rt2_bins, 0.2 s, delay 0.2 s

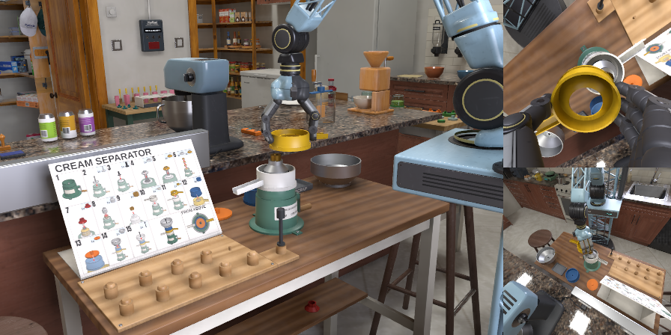R 596 47 268, 1 1 -100, 75 66 2, 110, tips 0 -69 176, 30 57 178, 0 64 178, -30 57 178. Base. Camera -263 1158 573, 65 -71 -28, -74 -67 -3

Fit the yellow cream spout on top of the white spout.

0 130 136 124 128 128 128 96 128 128 128 128 128 128 128 128 128 128 128 128 128 128 128
